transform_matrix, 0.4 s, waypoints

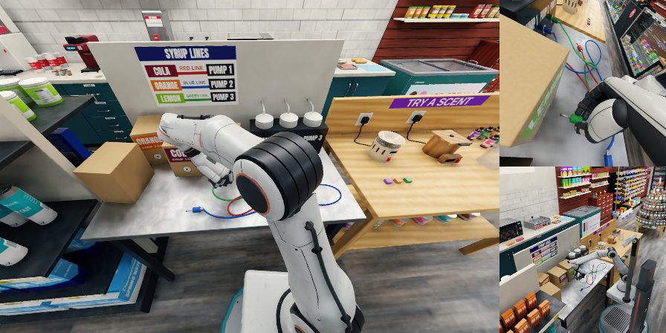R 495 325 64, 15 14 -98, -18 -97 -17, 11, tips 19 49 176, 33 82 178, 10 81 179, -14 61 79, -31 59 72. Base. Camera 22 163 622, 71 4 -70, 6 -100 0
matrix: 0.972 -0.183 0.147 0.495 -0.204 -0.968 0.143 0.325 0.116 -0.170 -0.979 0.064; gripper: 0.011; thumb: 0.019 0.049 0.176; index: 0.033 0.082 0.178; middle: 0.010 0.081 0.179; ring: -0.014 0.061 0.079; little: -0.031 0.059 0.072
base: 0.000 0.000 0.000

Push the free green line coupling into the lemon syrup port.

matrix: 0.974 -0.181 0.138 0.489 -0.201 -0.969 0.147 0.325 0.107 -0.170 -0.980 0.064; gripper: 0.000; thumb: 0.024 0.075 0.167; index: 0.031 0.070 0.174; middle: 0.008 0.067 0.172; ring: -0.014 0.060 0.080; little: -0.030 0.059 0.072
base: 0.000 0.000 -0.001
